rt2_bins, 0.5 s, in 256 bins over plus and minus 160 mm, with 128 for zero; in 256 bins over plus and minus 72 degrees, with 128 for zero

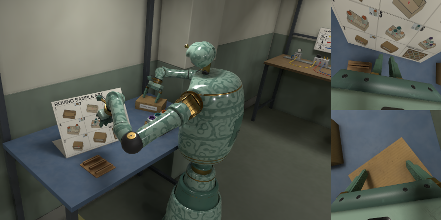R 538 -322 78, 12 49 -86, 97 -24 0, 109. L 490 299 167, 47 -17 -87, -34 -94 0, 18. Base. Camera -330 1401 937, 35 -83 -44, -90 -43 9

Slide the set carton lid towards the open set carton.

0 110 150 129 128 129 164 0 128 128 128 128 128 128 214 128 128 128
